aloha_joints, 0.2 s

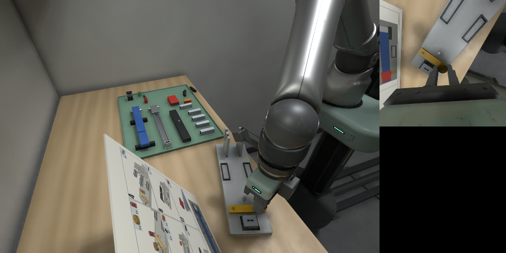R joints -7 47 29 86 -26 54 -68, 569 264 47, 0 0 -100, -92 -39 0, 23. Torso joints 487. Camera 801 447 469, -26 -74 -62, -94 35 -2
[-0.129, 0.817, 0.513, 1.497, -0.453, 0.946, -1.195, 0.21, 0.487]

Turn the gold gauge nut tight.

[-0.195, 0.794, 0.403, 1.498, -0.355, 0.924, -0.801, 0.00, 0.486]
